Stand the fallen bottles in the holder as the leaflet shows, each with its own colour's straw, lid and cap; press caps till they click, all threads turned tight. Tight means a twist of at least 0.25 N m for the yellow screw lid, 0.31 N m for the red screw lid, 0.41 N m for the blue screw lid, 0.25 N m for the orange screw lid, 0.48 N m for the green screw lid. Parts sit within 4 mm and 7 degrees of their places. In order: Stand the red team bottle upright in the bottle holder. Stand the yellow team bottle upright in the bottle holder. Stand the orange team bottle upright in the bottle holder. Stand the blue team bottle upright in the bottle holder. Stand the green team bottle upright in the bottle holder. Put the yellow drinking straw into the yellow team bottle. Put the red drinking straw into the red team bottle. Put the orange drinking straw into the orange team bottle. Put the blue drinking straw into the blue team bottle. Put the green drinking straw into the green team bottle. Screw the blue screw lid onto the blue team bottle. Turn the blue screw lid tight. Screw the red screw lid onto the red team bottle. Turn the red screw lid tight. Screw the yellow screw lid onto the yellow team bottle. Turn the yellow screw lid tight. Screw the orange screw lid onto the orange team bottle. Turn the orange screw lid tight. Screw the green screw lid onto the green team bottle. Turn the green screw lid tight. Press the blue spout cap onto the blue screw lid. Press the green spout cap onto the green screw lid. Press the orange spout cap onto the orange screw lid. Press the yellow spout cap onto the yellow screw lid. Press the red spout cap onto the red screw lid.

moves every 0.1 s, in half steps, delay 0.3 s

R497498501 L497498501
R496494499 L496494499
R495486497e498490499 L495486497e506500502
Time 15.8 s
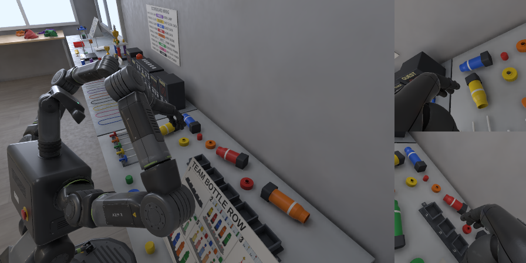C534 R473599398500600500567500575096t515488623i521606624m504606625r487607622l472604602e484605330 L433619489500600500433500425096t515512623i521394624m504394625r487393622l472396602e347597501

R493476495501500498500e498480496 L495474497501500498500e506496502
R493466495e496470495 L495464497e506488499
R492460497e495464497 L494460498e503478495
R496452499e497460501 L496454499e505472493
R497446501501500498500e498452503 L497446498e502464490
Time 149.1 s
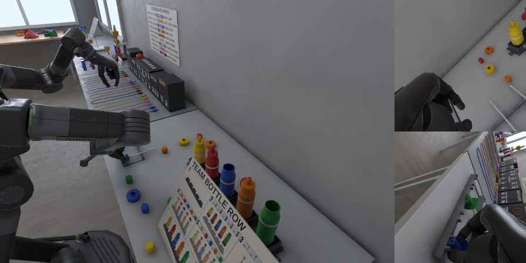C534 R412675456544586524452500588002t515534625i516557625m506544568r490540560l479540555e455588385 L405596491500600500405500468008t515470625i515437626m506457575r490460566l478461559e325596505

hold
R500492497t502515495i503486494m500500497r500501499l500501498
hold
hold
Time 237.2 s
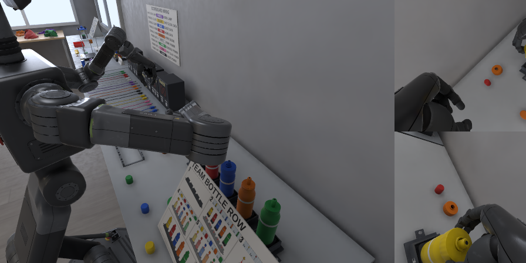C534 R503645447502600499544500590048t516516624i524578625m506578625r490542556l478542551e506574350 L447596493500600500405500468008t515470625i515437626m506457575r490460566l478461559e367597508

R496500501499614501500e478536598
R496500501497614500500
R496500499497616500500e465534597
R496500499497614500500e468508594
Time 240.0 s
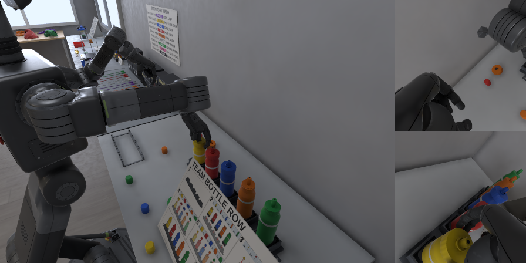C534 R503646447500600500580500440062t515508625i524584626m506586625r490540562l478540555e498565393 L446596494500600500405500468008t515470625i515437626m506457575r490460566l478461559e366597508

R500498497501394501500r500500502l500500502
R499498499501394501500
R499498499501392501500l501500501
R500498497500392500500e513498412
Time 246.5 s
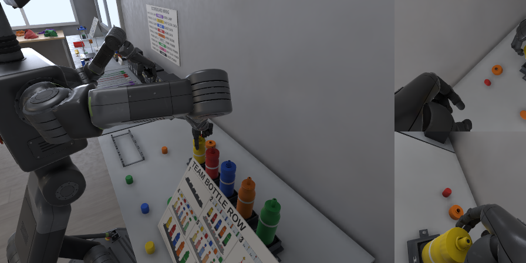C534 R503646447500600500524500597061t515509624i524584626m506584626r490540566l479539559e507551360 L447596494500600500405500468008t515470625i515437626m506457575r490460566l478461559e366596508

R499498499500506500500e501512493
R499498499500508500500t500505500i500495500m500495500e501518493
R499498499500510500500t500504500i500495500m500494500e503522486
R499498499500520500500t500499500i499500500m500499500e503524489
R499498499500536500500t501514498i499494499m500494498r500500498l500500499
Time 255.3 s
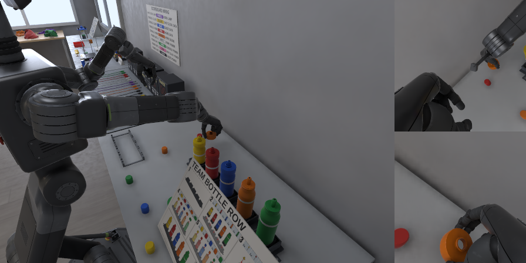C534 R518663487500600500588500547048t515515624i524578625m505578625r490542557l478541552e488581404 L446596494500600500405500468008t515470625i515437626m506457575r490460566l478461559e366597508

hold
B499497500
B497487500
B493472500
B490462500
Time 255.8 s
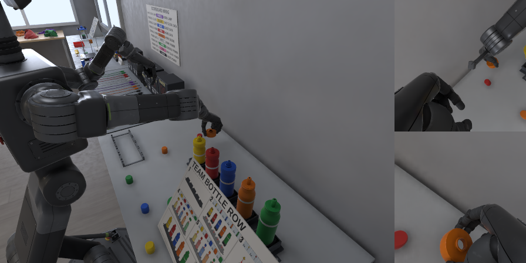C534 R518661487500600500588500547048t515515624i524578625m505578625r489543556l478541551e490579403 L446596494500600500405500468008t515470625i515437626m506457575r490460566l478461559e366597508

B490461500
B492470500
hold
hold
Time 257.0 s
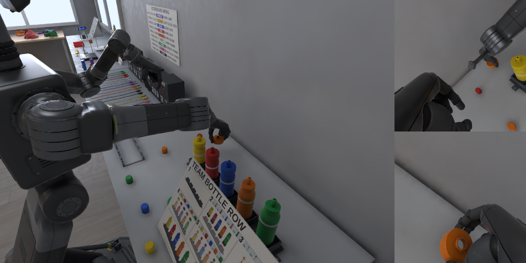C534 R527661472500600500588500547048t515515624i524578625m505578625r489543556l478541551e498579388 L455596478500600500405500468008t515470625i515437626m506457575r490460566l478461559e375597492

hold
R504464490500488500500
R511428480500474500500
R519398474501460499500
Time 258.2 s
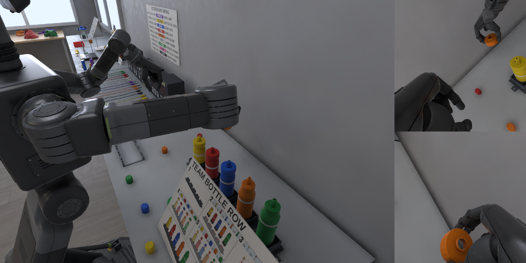C534 R533630459501600500547500588048t514515624i524578625m505578625r489543556l478541551e513559362 L455596478500600500405500468008t515470625i515437626m506457575r490460566l478461559e375597492

R519506391500426503500
R517512391500424503500
R517514391500424503500e497524466
R515512392499422501500
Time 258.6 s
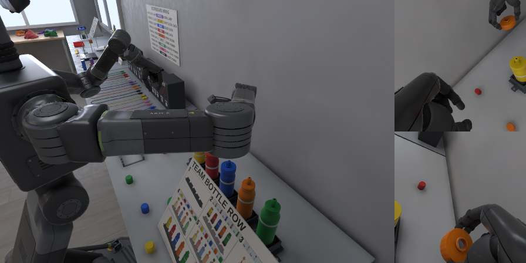C534 R538625438501600499502500600048t514515624i524578625m505578625r489543556l478541551e516563341 L455596478500600500405500468008t515470625i515437626m506457575r490460566l478461559e375597492

R515510392499422501500
R512508392499422501500
R510502390499422501500
R505492391497424500500e500492494
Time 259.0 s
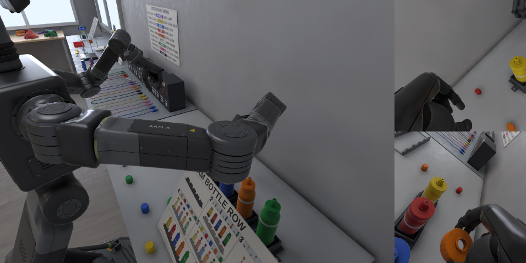C534 R542628417501600500453500588048t514515624i524578625m505578625r489543556l478541551e515568333 L455595478500600500405500468008t515470625i515437626m506457575r490460566l478461559e375597492

R503478394497428500500e500484489
R494464405497434500500e501480484
R487454418496442501500e498478479
R483466437496450501500
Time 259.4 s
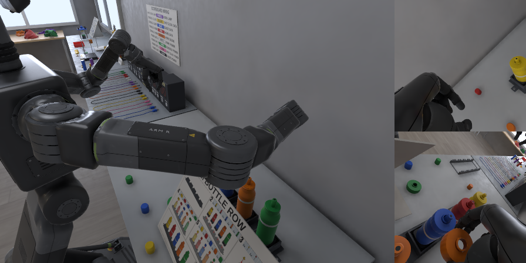C534 R544629396501600500415501553048t514515624i524578625m505578625r489543556l478541551e515569331 L455596478500600500405500468008t515470625i515437626m506457575r490460566l478461559e375597492

R485494452496458501500
R490510470499472501500
R494510486499486501500
hold
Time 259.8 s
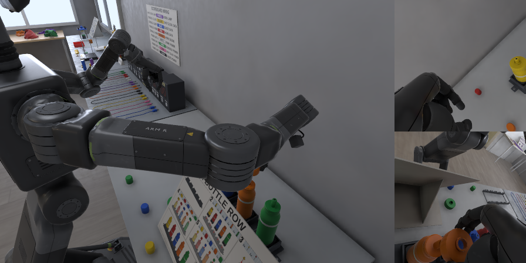C534 R543622379501600500401501515048t514515624i524578625m505578625r489543556l478541551e514565326 L455595478500600500405500468008t515470625i515437626m506457575r490460566l478461559e375597492

hold
hold
hold
hold
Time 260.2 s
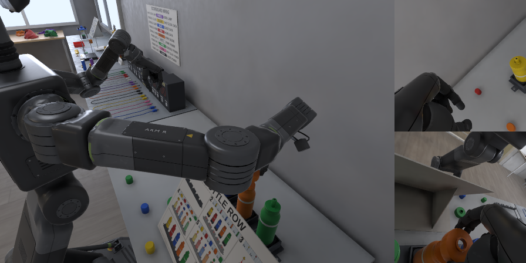C534 R542624375500600499400500502048t514515624i524578625m505578625r489543556l478541551e514566325 L455596478500600500405500468008t515470625i515437626m506457575r490460566l478461559e375597492

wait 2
R496502501
R497510503497500500500
R497524503
R497538500
R496542499
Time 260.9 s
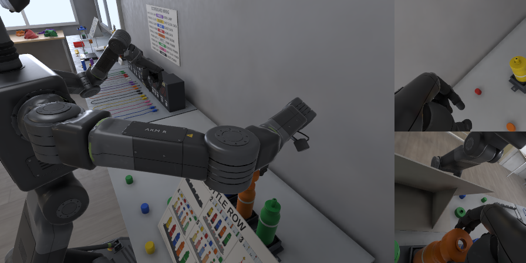C534 R542624376500600499400500502048t514515624i524578625m505578625r489543556l478541551e514566325 L455596478500600500405500468008t515470625i515437626m506457575r490460566l478461559e375597492

R497536500t504539487i497479495m501480494
R497528500501500499500
R497522500501504499500
R497512500501522499500
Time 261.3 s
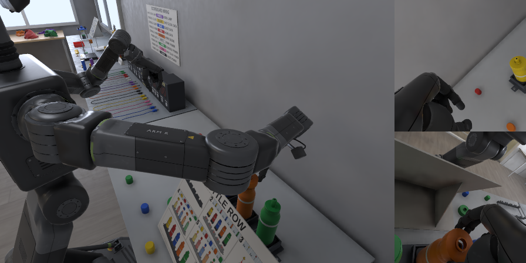C534 R542631376500600498400500502048t514515624i524578625m505578625r489543556l478541551e514569327 L455596478500600500405500468008t515470625i515437626m506457575r490460566l478461559e375597492

R497504500500548500500e495498470
R497498500500578500500
R497498497500600500500
R499498496501612499500
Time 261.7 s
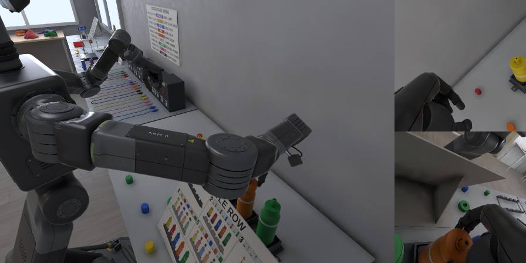C534 R542636376500600498401501511048t514515624i524578625m507578625r489543556l478541551e514571327 L455596478500600500405500468008t515470625i515437626m506457575r490460566l478461559e375597492

R499498496501612499500
R497498497501612499500e460476403
R499498499501612499500
R497498500501606499500
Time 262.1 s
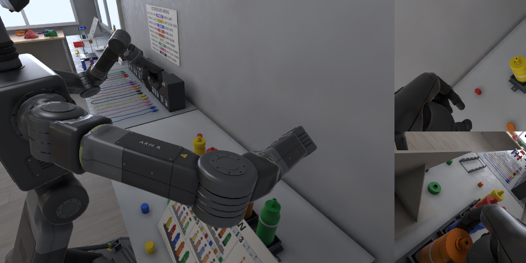C534 R542636376499600498429501570048t514515624i524578625m507578625r489543556l478541551e510570312 L455595478500600500405500468008t515470625i515437626m506457575r490460566l478461559e375597492

R497498497500596500500
R496500499500586500500t505539488
R496498499500576500500
R496498499500570497500
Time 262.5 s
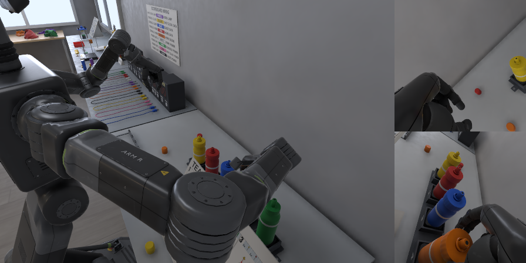C534 R542636376498600499493501600048t514515624i524578625m507578625r489543556l478541551e502566296 L455596478500600500405500468008t515470625i515437626m506457575r490460566l478461559e375597492

R496498499499568499500
R494500500500570500500
R494500500500570500500
R497498500500570500500
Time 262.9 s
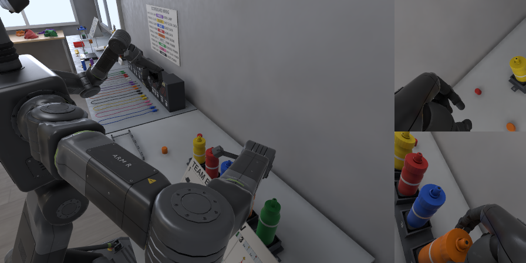C534 R542636376499600500543500590048t515515624i524578625m507578625r489543556l478541551e498564289 L455596478500600500405500468008t515470625i515437626m506457575r490460566l478461559e375597492

R497498500500558500500
R499498501500546500500
R499498501500538500500
R497498500500534500500
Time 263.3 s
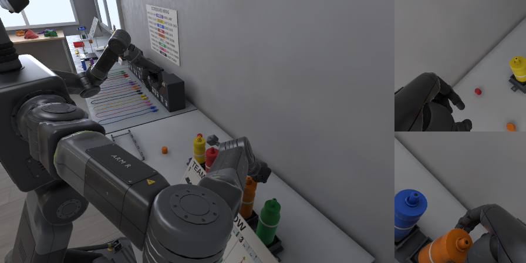C534 R541636376499600502579500561048t515515624i524578625m507578625r489543556l478541551e497564288 L455596478500600500405500468008t515470625i515437626m506457575r490460566l478461559e375597492

R496498501499534501500
R496498501499534501500
R496498501499542501500e520504531
R496498501500568500500
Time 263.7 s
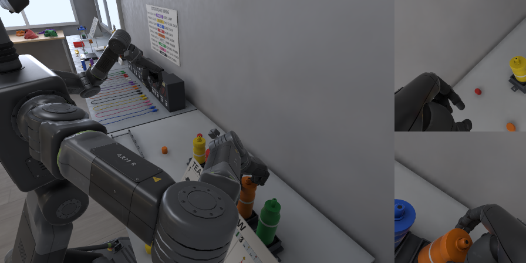C534 R541636376500600502592499539048t515515624i524578625m507578625r489543556l478541551e499565291 L455596478500600500405500468008t515470625i515437626m506457575r490460566l478461559e375597492

R497498500500594500500
R497500503500610500500
R497498503499606501500e541518593
R496498501497580500500
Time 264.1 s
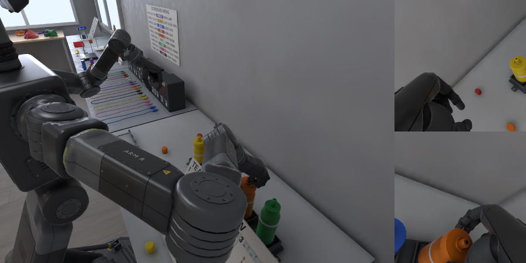C534 R541636376500600503600500503048t515515624i524578625m507578625r489543556l478541551e503566296 L455595478500600500405500468008t515470625i515437626m506457575r490460566l478461559e375597492

R497498500497554500500
R496498499499542501500
R496498499500538500500
R497498500500536500500
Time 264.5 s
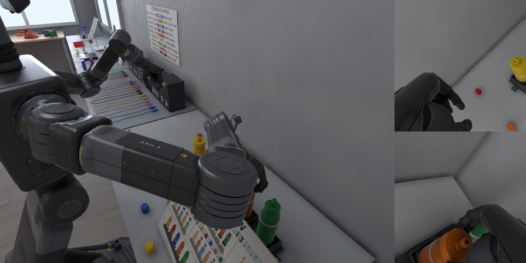C534 R541636376501600502583500444048t515515624i524578625m507578625r489543556l478541551e510570312 L455596478500600500405500468008t515470625i515437626m506457575r490460566l478461559e375597492

R499498501500544500500
R499498501500572500500
R499498501500596500500e511512563
R497498500499610501500e512490568
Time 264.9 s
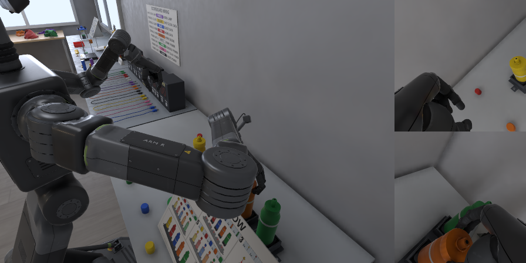C534 R541636376502600502566500425048t515515624i524578625m507578625r489543556l478541551e512572318 L455595478500600500405500468008t515470625i515437626m506457575r490460566l478461559e375597492

R497498500499600501500e511472555
R497496500500562500500
hold
hold
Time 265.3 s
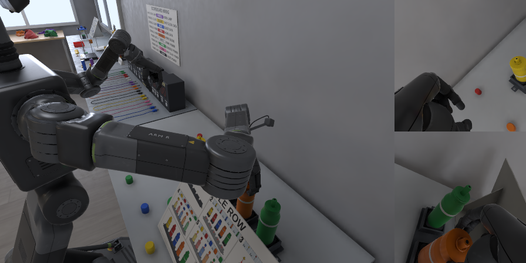C534 R541636376502600500507500400048t515515624i524578625m507578625r489543556l478541551e514573329 L455596478500600500405500468008t515470625i515437626m506457575r490460566l478461559e375597492

hold
hold
R500498500499498501500t504536490i498481496m499483495e502492507
R500498500500498503500t502517498i499491499m500492499e501488504
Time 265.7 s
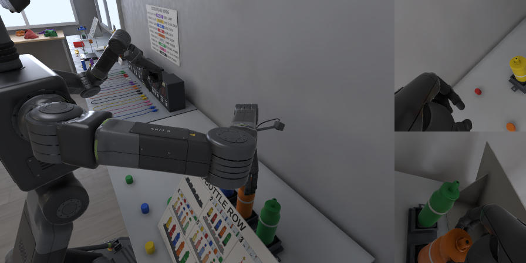C534 R541636376502600500489500401048t515515624i524578625m507578625r489543556l478541551e515571332 L455596478500600500405500468008t515470625i515437626m506457575r490460566l478461559e375597492

Rt500499500i500501500m501500500e501486504
R497498497500496500500m501501500
R497498500500492500500t500499500i500502500m500502500
R497498500500484500500t500499500i500502500m500502500
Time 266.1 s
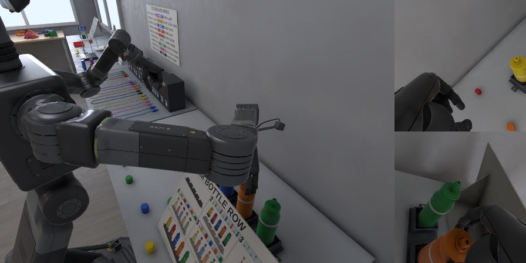C534 R542636376500600500490500400049t516514624i524578625m506578626r489543556l478541551e515569333 L455596478500600500405500468008t515470625i515437626m506457575r490460566l478461559e375597492

R497498500500468500500t500497500i500504500m500504500
R497498500500448500500t500494500i500507500m500507500r500499502l500499502
R499496499500422500500t500496500i500504500m500505500r500498506l501498505e498480468
R499496499500400500500t500499500i500501500m500501500r500500505l501498505
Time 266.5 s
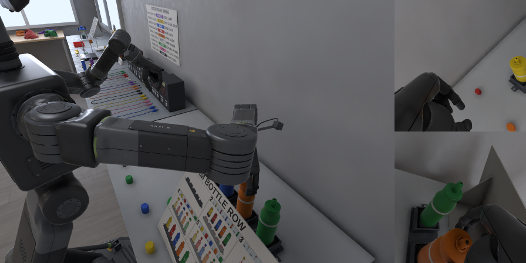C534 R541636376500600500498500400054t516512624i524581625m507581626r489543556l478541551e515568332 L455596478500600500405500468008t515470625i515437626m506457575r490460566l478461559e375597492

R496496499500388500500r500500503l500500502
R496496499500384500500t500502500i500499500r500500502l501499502
R496498499501384499500r500500502l500500502
R497498500501386499500
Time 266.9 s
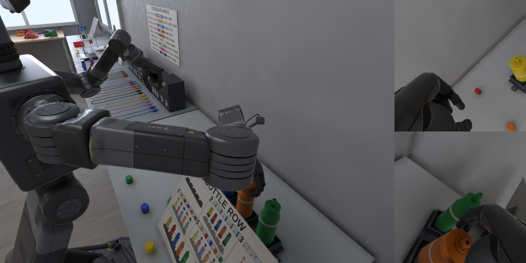C534 R542637376500600500551500414063t515508624i524585625m507586626r490541562l479539556e515565326 L455596478500600500405500468008t515470625i515437626m506457575r490460566l478461559e375597492

R497498500500386500500r500500502l500500502
R499498499499388499500
R499498499501386499500
R499496499501392499500r500499501
